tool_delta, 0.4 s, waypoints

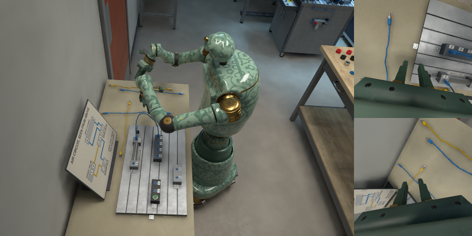R -156 1112 1334, -50 84 -22, 49 49 72, 28. L -67 1187 1128, 16 99 -6, -1 -6 -100, 28. Base. Camera 1324, 6 74 67, 100 -8 0

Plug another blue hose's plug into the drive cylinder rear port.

R519475516504498465500 L564405564509556494500 B500500500
